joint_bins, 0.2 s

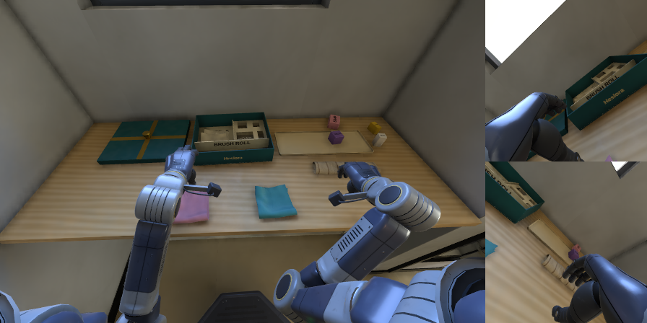R joints -36 21 71 132 3 -91 -40, 418 -337 948, 24 -19 -95, 96 -7 26, 50, tips 15 14 125, 21 79 125, 4 80 125, -13 79 122, -27 82 109. L joints 6 8 -24 126 -15 -72 15, 491 132 965, 46 0 -89, -89 1 -46, 92, tips 15 7 125, 21 -101 125, 4 -100 126, -13 -101 122, -28 -100 105. Torso joints 555. Base. Camera 111 -4 1414, 67 -4 -74, -5 -100 0

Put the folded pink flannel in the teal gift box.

128 128 128 128 128 128 128 134 128 128 128 128 128 128 128 128 128 128 128 128 128 128 128 133 94 131 145 129 150 115 245 128 128 128 128 128 128 128 128 128 128 128 128 128 128 128 128 128 128 128
